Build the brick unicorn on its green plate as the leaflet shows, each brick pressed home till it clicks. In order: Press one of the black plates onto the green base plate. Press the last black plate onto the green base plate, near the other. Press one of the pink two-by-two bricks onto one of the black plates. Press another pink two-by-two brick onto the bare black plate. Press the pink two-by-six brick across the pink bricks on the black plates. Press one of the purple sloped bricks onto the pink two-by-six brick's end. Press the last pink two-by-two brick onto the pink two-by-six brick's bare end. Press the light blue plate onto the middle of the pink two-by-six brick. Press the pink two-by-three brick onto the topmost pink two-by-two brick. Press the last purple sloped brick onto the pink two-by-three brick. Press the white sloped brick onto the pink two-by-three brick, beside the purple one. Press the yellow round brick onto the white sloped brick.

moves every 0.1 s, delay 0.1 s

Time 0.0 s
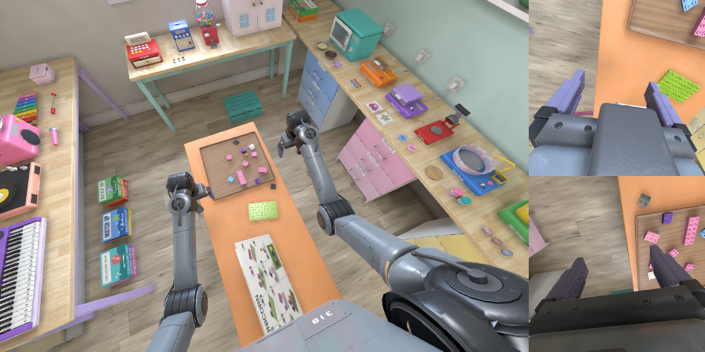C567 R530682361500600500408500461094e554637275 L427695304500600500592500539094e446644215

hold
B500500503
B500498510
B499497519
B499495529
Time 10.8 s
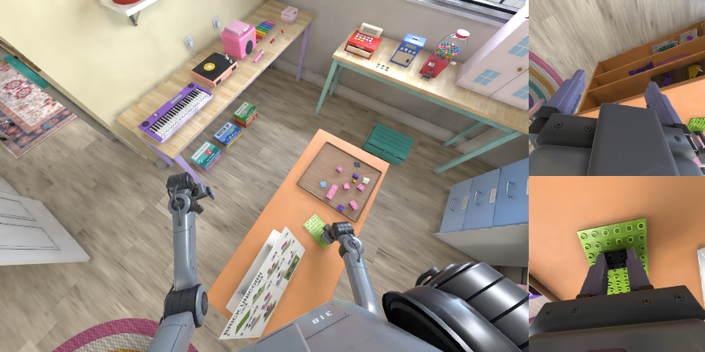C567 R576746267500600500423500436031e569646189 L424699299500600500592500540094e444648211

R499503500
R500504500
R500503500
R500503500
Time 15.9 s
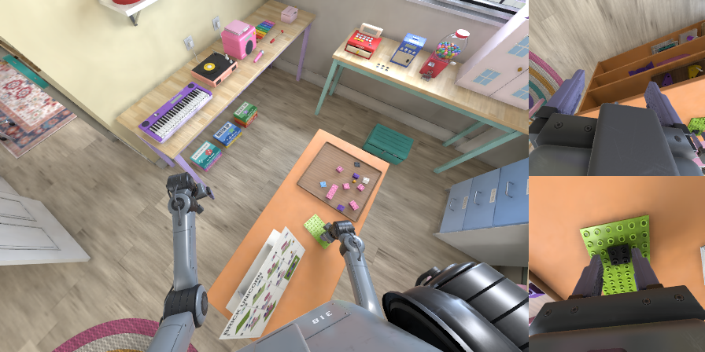C567 R578744270500600499421500439045e568647191 L424699299500600500592500540094e444648211

R518484529498515499500
R520484530497521498500
R520485531495526498500
R520486530494531498500
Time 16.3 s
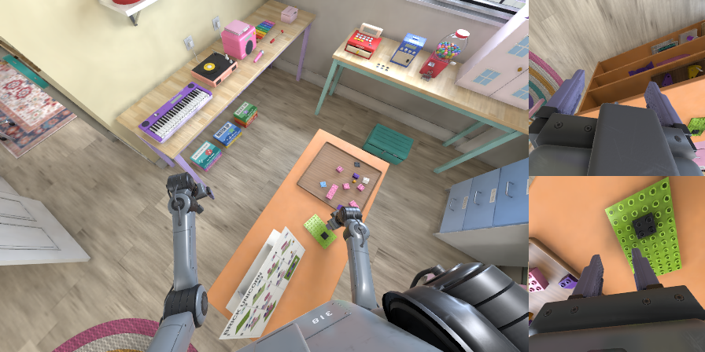C567 R586736283502600494406499466045e564651204 L424699299500600500592500540094e444648211

R519486529494535499500
R518486528494538499500
R517486528494539500500
R517486529493538501500
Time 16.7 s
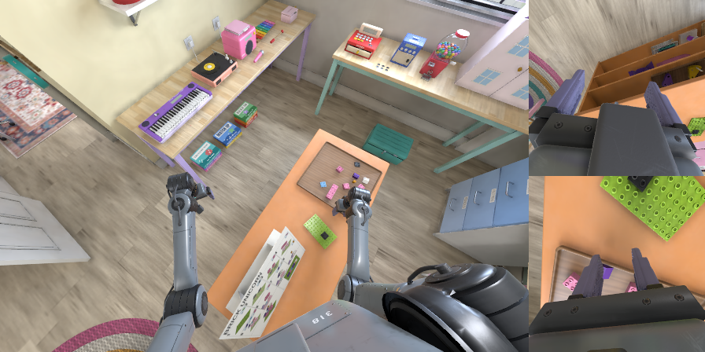C567 R594730296496599486403500522045e564654222 L424699299500600500592500540094e444648211

R517486529493538503500
R517486530495538503500
R516487530495538504500
R516487531495538504500
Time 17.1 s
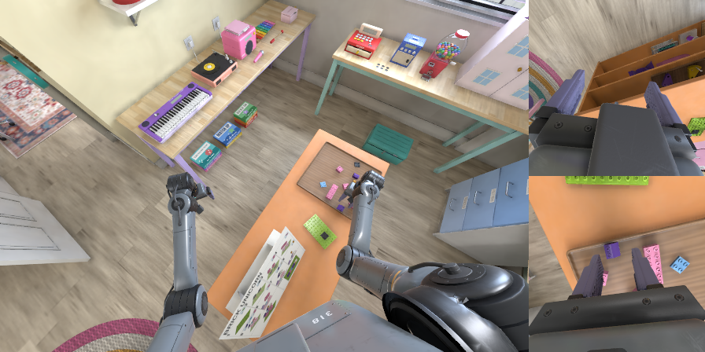C567 R601724309481597483432499573045e568653242 L424699299500600500592500540094e444648211

R517486532496538505500
R517486532497538506500
R516486533499538506500
R517485534500538506500
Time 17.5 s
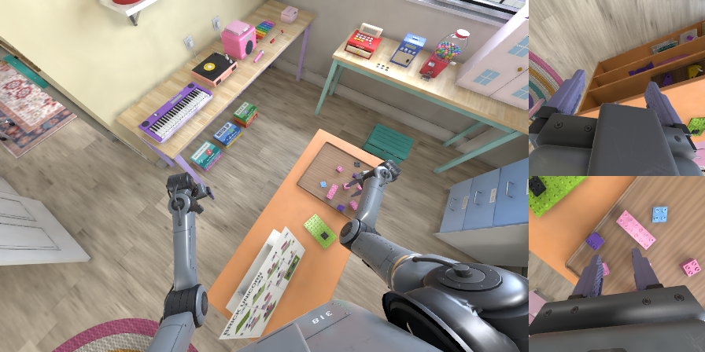C567 R609718324465593495485500599045e572647260 L425699299500600500592500540094e444648211

R518486533500538506500
R518486534501538506500
R518486534502538505500
R520486535502538505500
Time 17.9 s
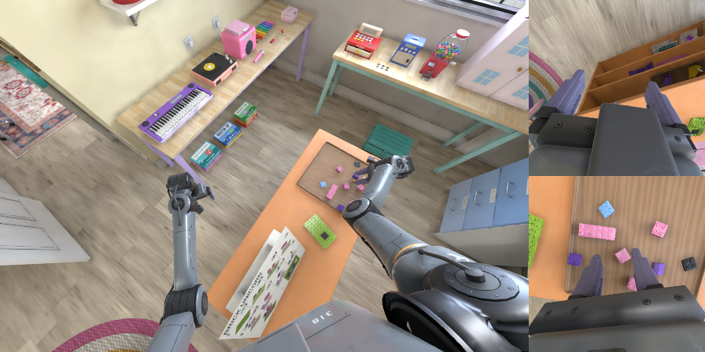C567 R617712339460590519543500590045e573639275 L424699299500600500592500540094e444648211

R521486535503538505500
R522485535505538504500
R521486534505538503500
R523486533505538503500
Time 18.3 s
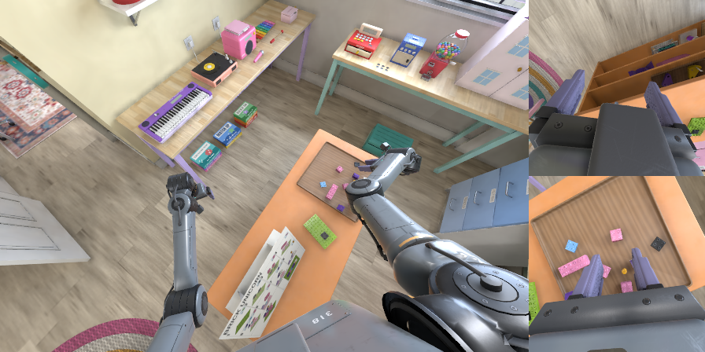C567 R626705355473585546586500551045e571628288 L424699299500600500592500540094e444648211

R524486533505535502500
R524486532505531500500
R521487530504526500500
R520489527503520499500
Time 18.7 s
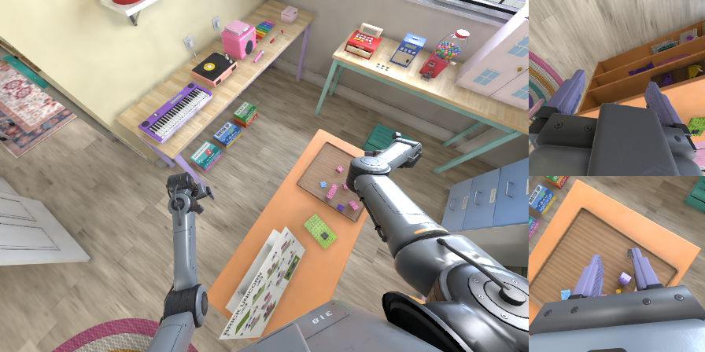C567 R636699369496580559600501505045e570616298 L424699299500600500592500540094e444648211

R517492522502514499500
R511495516502508499500
R507497509501504499500
hold
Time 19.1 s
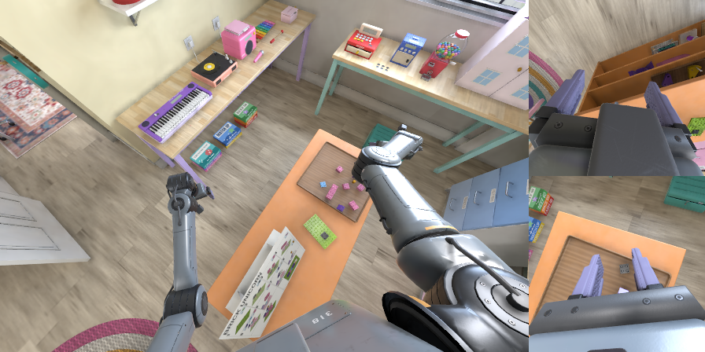C567 R641697376506579561599500490045e573611301 L424699299500600500592500540094e444648211

hold
hold
R500501500 L500501500
R500505500e500506499 L500505500e500505500
R500511500e499513499 L500511500e500512500
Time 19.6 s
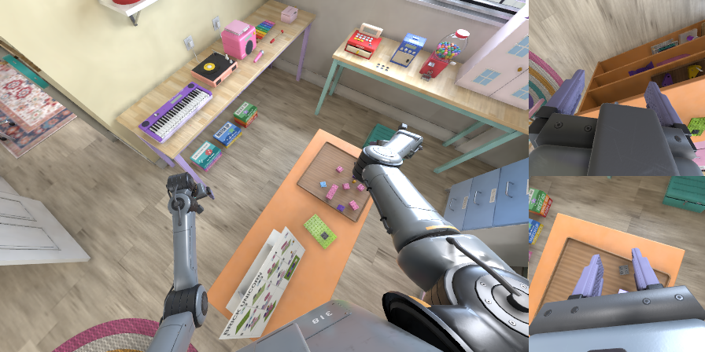C567 R641697376506579561599500490045e573612300 L424699299500600500592500540094e444648211

R500517499e499518500 L500517499e500518500
R500522500e501520500 L500521500e500520500
R500526500e503522499 L500526500e500521500
R500525500e502523499 L500525500e500521500
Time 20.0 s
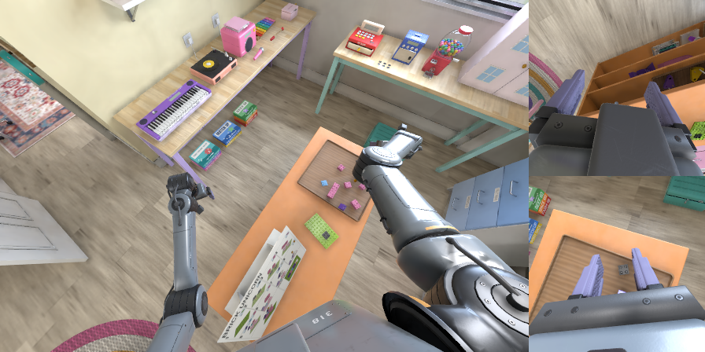C566 R648697380507579561599500489045e579612305 L430699305500600500592500539094e450648216

R500521500e500522499 L500521500e500521500
R500520500e500520500 L500519500e500520500
R500520500e501520500 L500520500e500520500
R500519500e500520500 L500519500e500520500
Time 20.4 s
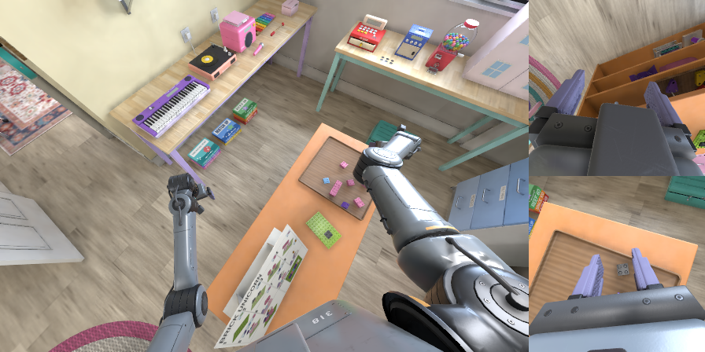C567 R646700379507579561599500489045e578614303 L429701304500600500592500539094e448650215

R500519500e499520500 L500519500e500520500
R500519500e500519500 L500519500e500520500
R500519500e500519500 L500519500e500520500
R500519500e500520500 L500520500e500520500
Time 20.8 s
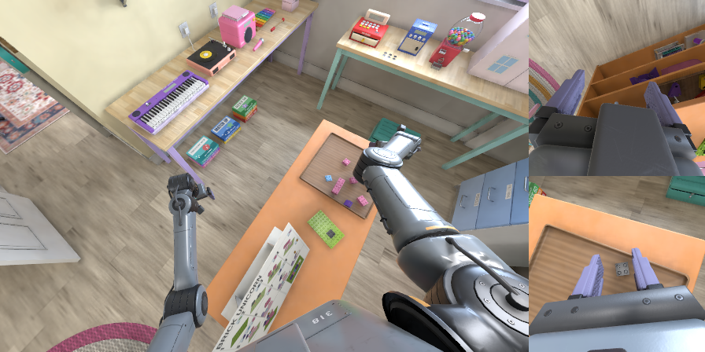C566 R652697380507579561599500489045e583611305 L434698306500600500592500539094e453647217

R500520500e500520500 L500520500e500520500
R500520500e500520500 L500520500e500520500
R500519500e500520500 L500519500e500520500
R500515500e498518501 L500515500e500520500
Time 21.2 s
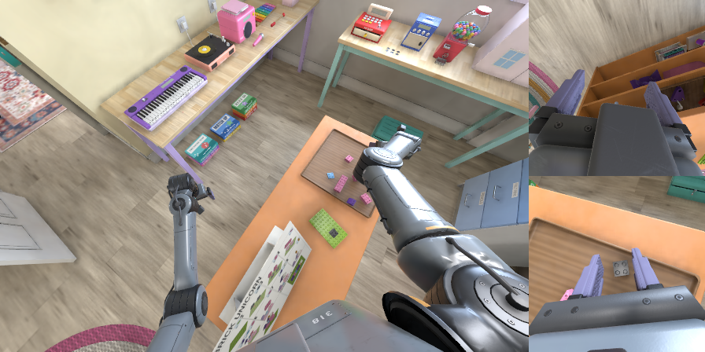C566 R644699381507579561599500489045e576613305 L427701305500600500592500539094e446649217

R500510500e497513502 L500509500e500516500
hold
hold
hold
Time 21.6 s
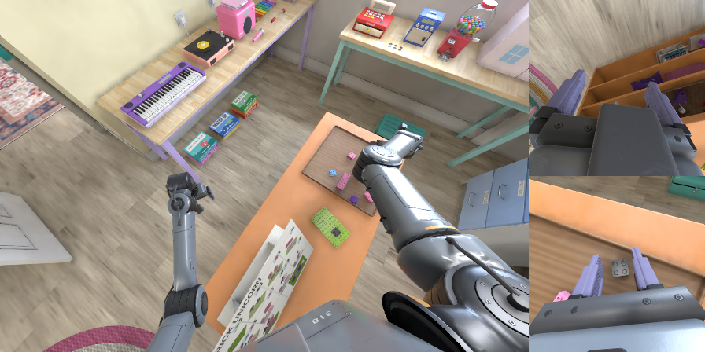C566 R645693382507579561599500489045e576608306 L428695306500600500592500539094e447644217

hold
hold
R500504501496500501495
R500509502492500501500
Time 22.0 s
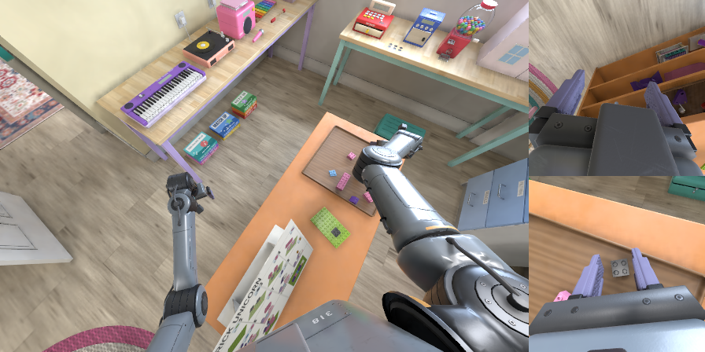C566 R645694382506579561599500489045e578608306 L428695306500600500592500539094e447645217

R500511501491500501500
R499514499492500501500
R500516498495500500500
R500515499
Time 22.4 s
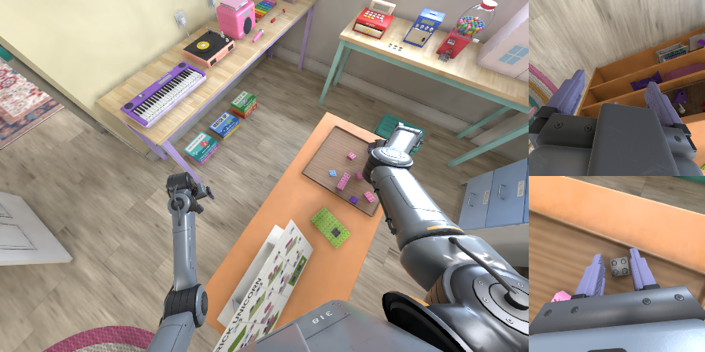C566 R645700382505586550599500489040e586609304 L428695306500600500592500539094e447645217

R500512499
R500507500
hold
R500501500
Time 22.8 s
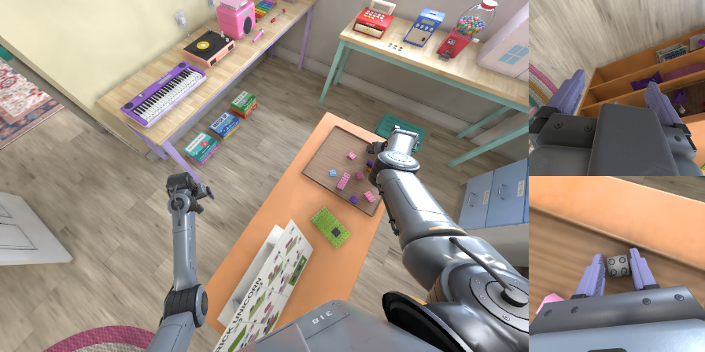C566 R645704382506587550599500489040e588610303 L428695306500600500592500539094e448645217

hold
hold
R500500500500500500461
hold
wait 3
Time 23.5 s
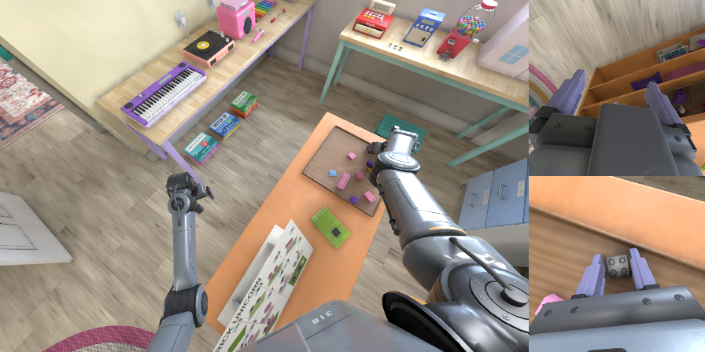C566 R645704382506587550599500489031e588610303 L428696306500600500592500539094e447645217

hold
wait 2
R500498500 L500499500
R500493500e501493500 L500494500e500493500
R500486501e502485499 L500486500e500485500
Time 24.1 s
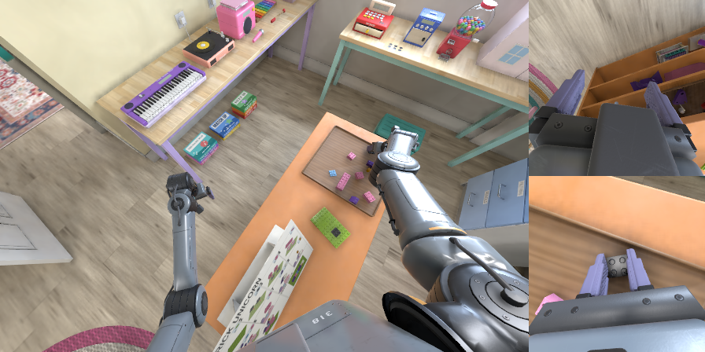C566 R645703382506587550599500489031e588609303 L428695306500600500592500539094e448644217

R500480501e501480500 L500479501e500480500
R500475500e497478502 L500475500e500479500
R500474499e496478502 L500474500e500479500
R500478500e499479500 L500478500e500479500
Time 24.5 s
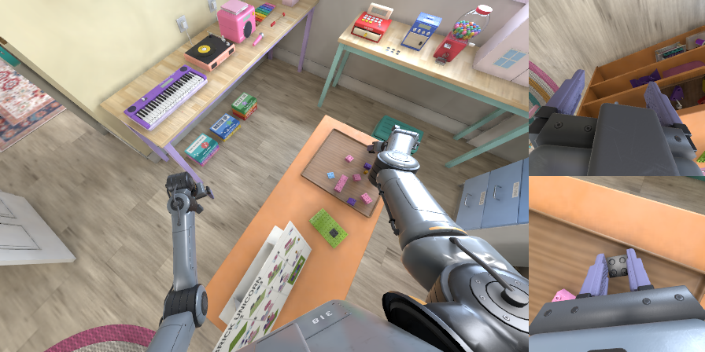C566 R644701381506586550599500489031e585607303 L427693305500600500592500539094e446642217

R499480500e501479500 L500480500e500479500
R500480500e501479500 L500481500e500479500
R500480500e501480500 L500480500e500480500
R500480500e501481500 L501480500e500480500
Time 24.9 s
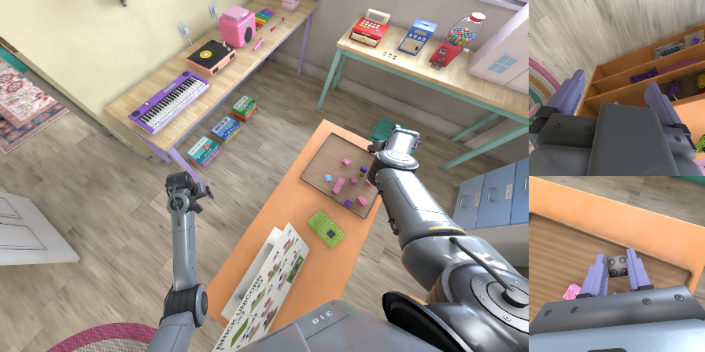C566 R652699381506586550599500489031e593605303 L434691306500600500592500539094e453640217

R500480500e500480500 L500480500e500480500
R500481500e501480500 L500481500e500480500
R500484500e504482498 L500484500e500480500
R500491500e505487497 L500492500e500485500
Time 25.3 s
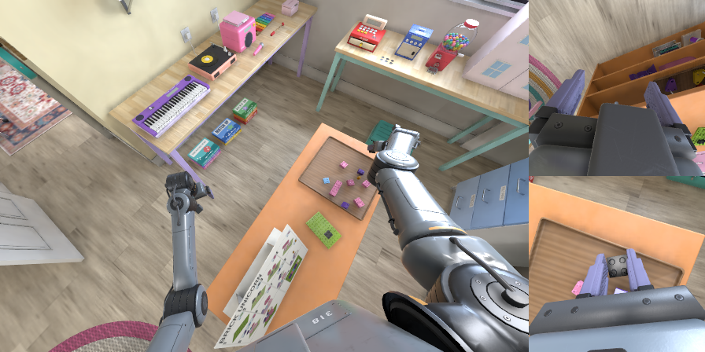C567 R646702380506586550599500489031e588608301 L429694304500600500592500539094e448643216

Re503495498
L500500499
hold
hold
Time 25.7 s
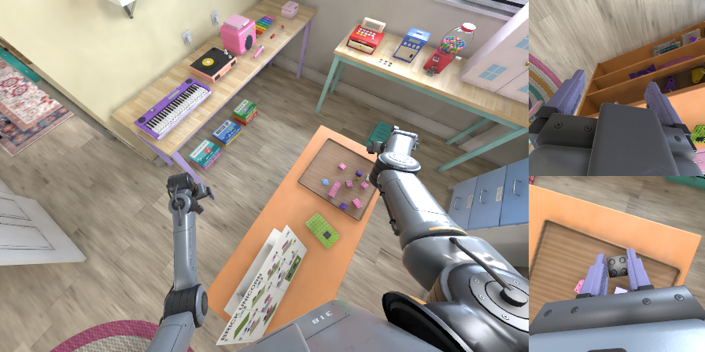C566 R652706382506587550599500489031e595611303 L435697306500600500592500539094e454646217

hold
hold
Re505493503
Re508489505
Re508490504
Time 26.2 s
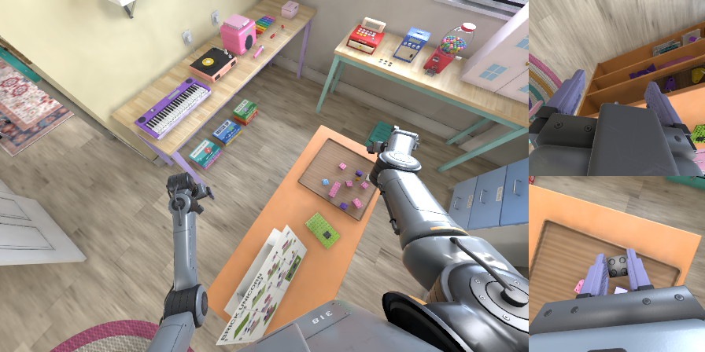C566 R652705382506586550599500489031e597609304 L435697306500600500592500539094e454646218

Re508491503
Re508491503
R496502494
R490504486
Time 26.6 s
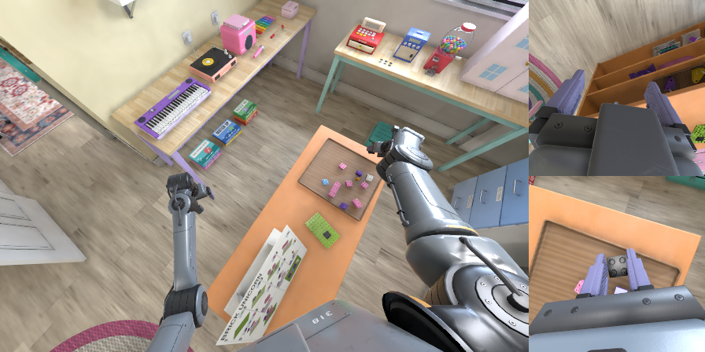C566 R652705382506586550599500489031e597605306 L435697306500600500592500539094e454646218

R480507476
R473509467
R469510462
R467510459
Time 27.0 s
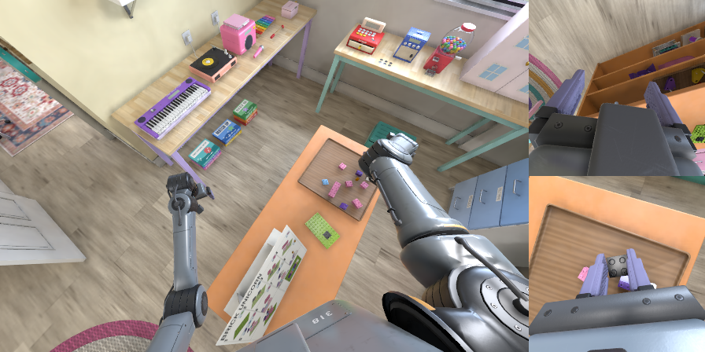C566 R642708370506586550599500489031e578605309 L435697306500600500592500539094e454646218

R467510459
R467511459
R468510459
R467510459
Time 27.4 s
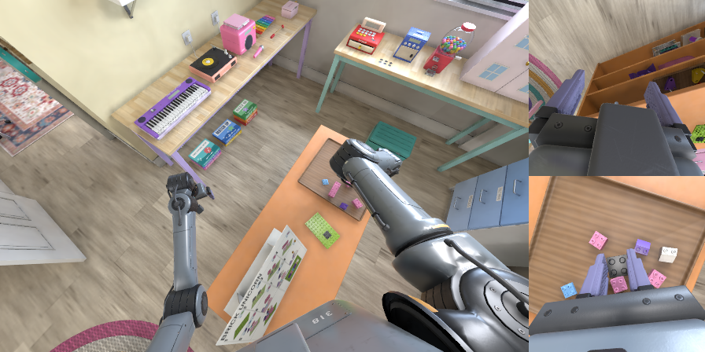C566 R627713352506586550599500489031e560605308 L435697306500600500592500539094e454646218

R467511459500496501500e474501493
R466511459499492501500e479503492
R466510459499488500500e477508488
R464511459500483500500
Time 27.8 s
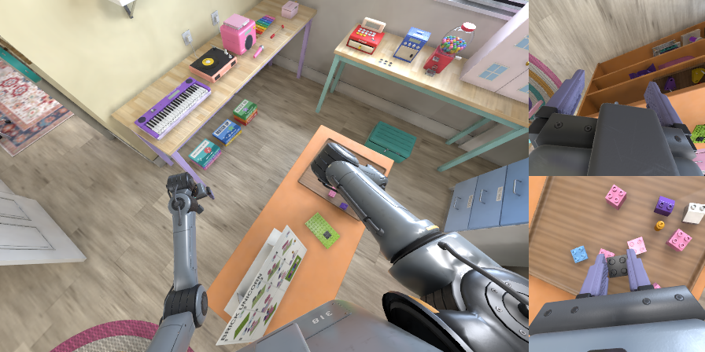C566 R612717333501587550600500497031e548607304 L435697306500600500592500539094e454646218

R464511458500482500500
R465510458500482500500
R465510459500481501500
R465511459500481501500
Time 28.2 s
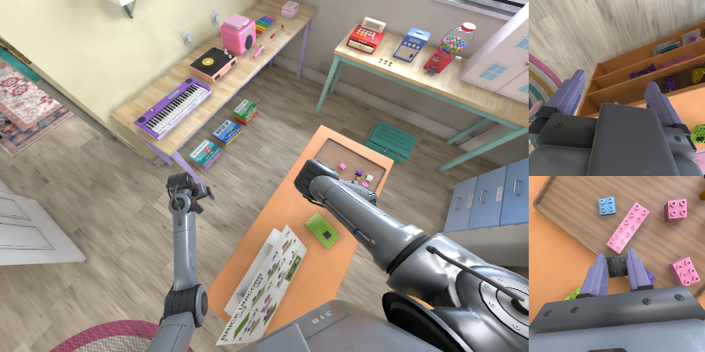C566 R597722315488587548597500525031e537615292 L435697306500600500592500539094e454646218

R465512459500482500500
R465512459500482500500
R468513462500483500500
R473514467500484500500
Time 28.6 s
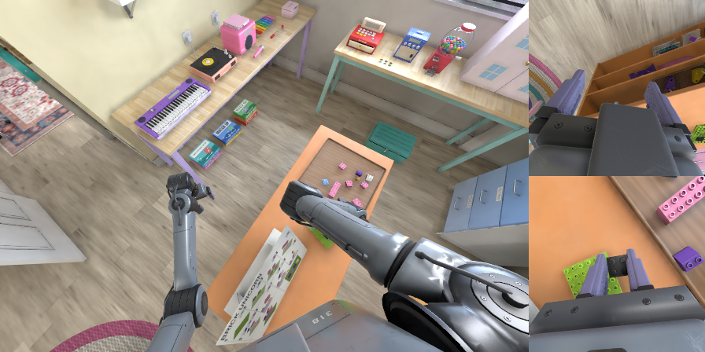C566 R581727296474587543586500551031e529621281 L435697306500600500592500539094e454646218

R482513478500488500500
R490512488500494500500
R496508496
R499503499500499500500
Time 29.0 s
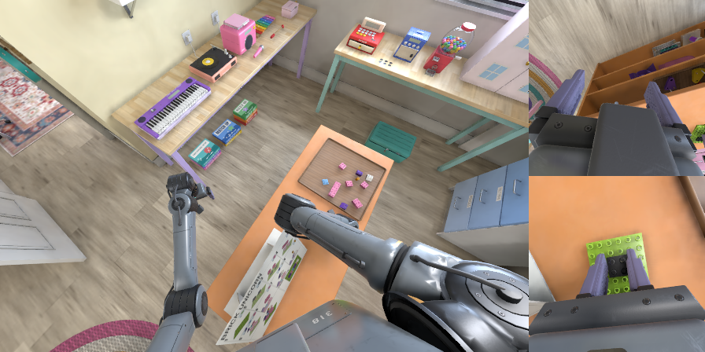C566 R574732288469587539578500563031e528623277 L435697306500600500592500539094e454646218

hold
hold
R501500501
R501501501
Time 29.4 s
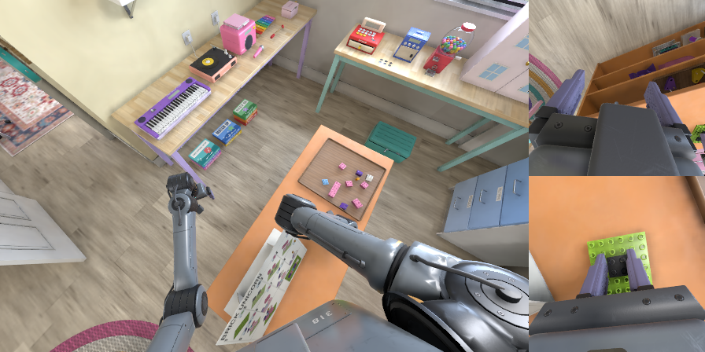C566 R574733288468587539577500564031e528623277 L435697306500600500592500539094e454646218

R501503500
R500504500
R500503500500501500500
R500502500
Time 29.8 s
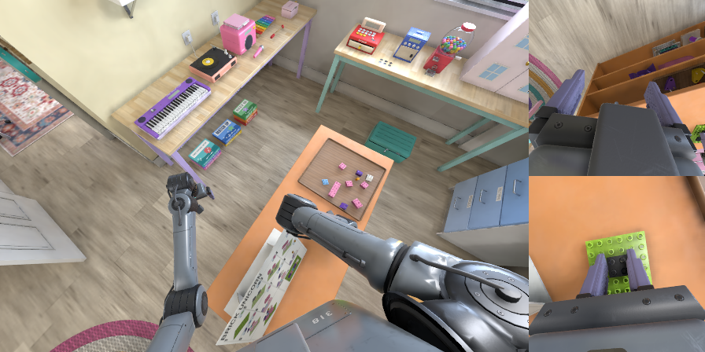C566 R574734288468587539577500563031e529624277 L435697306500600500592500539094e454646218

R500502500500500500500
hold
hold
R500506500
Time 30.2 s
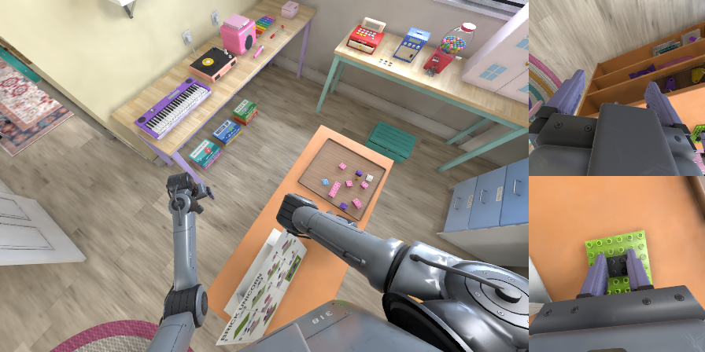C566 R574734288468586539577500563031e529624277 L435697306500600500592500539094e454646218

R500509500
R500508500
R500507500 L500500500
R500504500
R500502500
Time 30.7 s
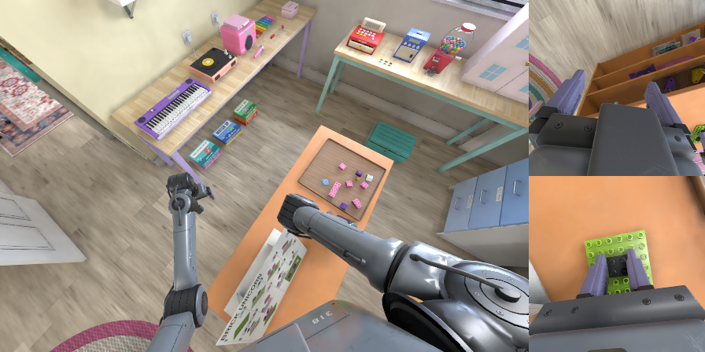C566 R574735288468586539577500563031e530624277 L435697306500600500592500539094e454646218

R500501500
hold
hold
R500501500500500500514
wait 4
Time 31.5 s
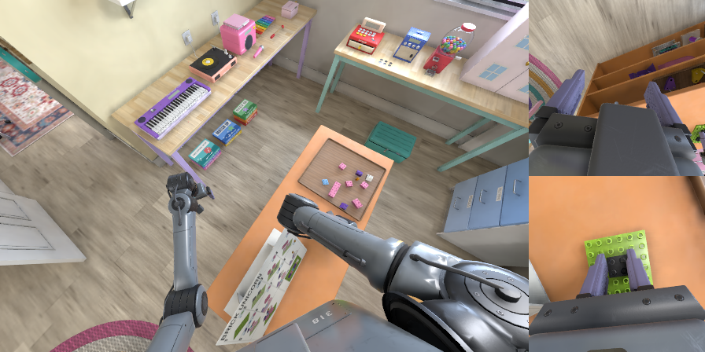C566 R574735288468586539577500563043e530624277 L435697306500600500592500539094e454646218

hold
R501497501
R502490503
R507487509
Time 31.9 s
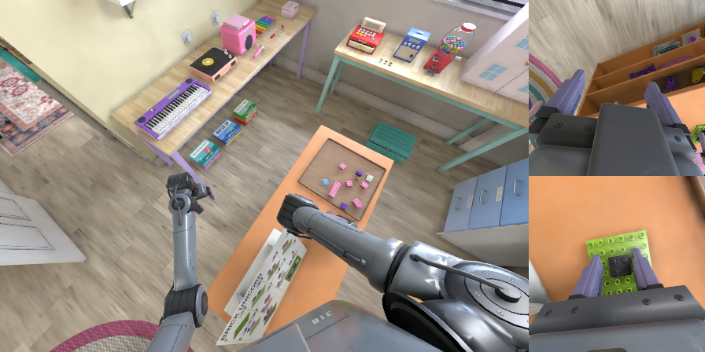C566 R575733288468586539577500563045e528624277 L435697306500600500592500539094e454646218

R515489518e503504498
R524492527e512511498
R531494535
R533495537
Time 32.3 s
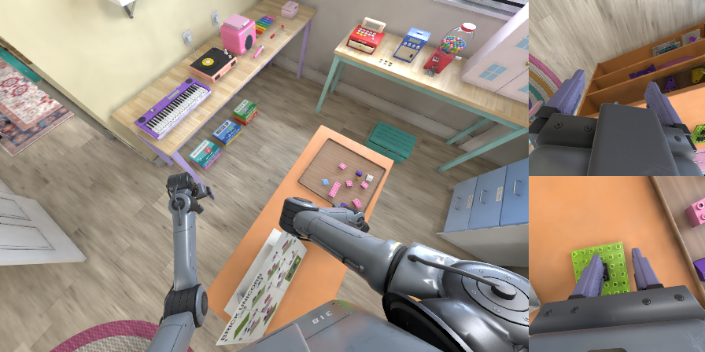C566 R584729300468586539577500563045e533628275 L435697306500600500592500539094e454646218

R534496538
R532496535500498499500
R526497529499494498500
R519498521498487498500
